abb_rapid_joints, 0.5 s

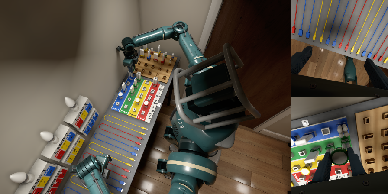R joints 101 59 -100 96 96 -89 43, 474 -324 165, -1 0 -100, -11 -99 0, 33. L joints -26 126 28 114 119 -76 37, 394 314 234, 0 0 -100, 0 -100 0, 110. Torso joints 420. Base. Camera 169 322 1045, 16 -46 -87, -96 -27 -4
T_ROB_R: MoveAbsJ [101.4,59.3,-100.2,96.4,95.8,-89.4,42.9], vmax, fine, tool0;
T_ROB_R: g_MoveTo 33.3;
T_ROB_L: MoveAbsJ [-26.1,125.8,28.3,113.6,118.7,-75.6,36.8], vmax, fine, tool0;
T_ROB_L: g_MoveTo 110.0;
Set_torso [419.7];
Set_base [0.0,0.0,0.0];

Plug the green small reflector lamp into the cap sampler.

T_ROB_R: MoveAbsJ [101.0,45.7,-98.8,101.5,97.8,-87.7,61.4], vmax, fine, tool0;
T_ROB_R: g_MoveTo 0.0;
T_ROB_L: MoveAbsJ [-26.0,125.9,28.3,113.6,118.8,-75.7,36.7], vmax, fine, tool0;
Set_base [-0.1,0.1,0.0];
